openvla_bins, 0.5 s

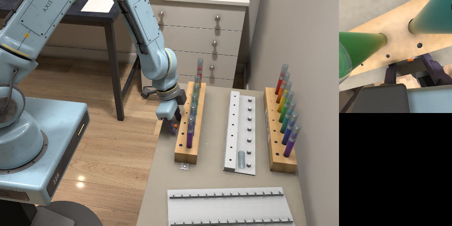R 26 14 982, 29 77 57, -30 64 -71, 51. Camera 684, 1 -74 -67

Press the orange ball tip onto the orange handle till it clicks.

128 129 129 128 128 128 44
